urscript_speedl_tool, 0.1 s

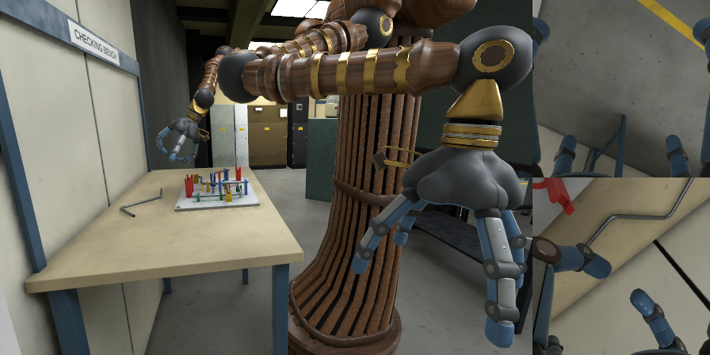R -398 179 1058, -50 84 -20, -80 -54 -25, 38, tips 0 -29 163, 146 0 157, 0 29 163, -146 0 158. L 247 224 332, -8 100 -3, 4 3 100, 195, tips 0 110 179, 110 0 179, 0 -110 179, -110 0 179. Base. Camera 344, 0 24 97, 100 0 0

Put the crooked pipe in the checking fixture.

speedl(in_tool([-0.013, 0.037, 0.105, 0.79, -0.08, -0.06]), a=5) # right
rq_move(206) # right
set_thumb([0.000, 0.000, 0.000]) # right
set_index([0.000, 0.000, 0.000]) # right
set_middle([0.000, 0.000, 0.000]) # right
set_ring([0.000, 0.000, 0.000]) # right
speedl(in_tool([0.000, 0.000, 0.000, 0.00, 0.00, 0.00]), a=5) # left
rq_move(0) # left
set_thumb([0.000, 0.000, 0.000]) # left
set_index([0.000, 0.000, 0.000]) # left
set_middle([0.000, 0.000, 0.000]) # left
set_ring([0.000, 0.000, 0.000]) # left
set_base([0.000, 0.000, 0.00])
